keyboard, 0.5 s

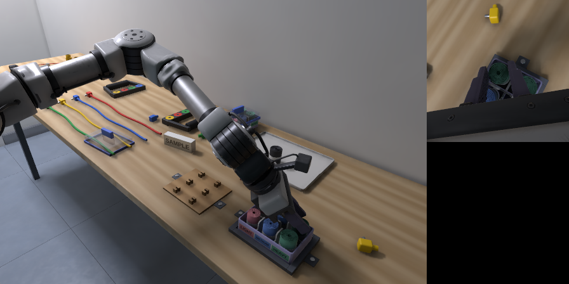R 184 435 427, 65 76 -5, -8 0 -100, 31. Base. Camera 499, 1 51 86, 100 -1 0

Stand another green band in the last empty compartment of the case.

> d1 f1 s1 z15
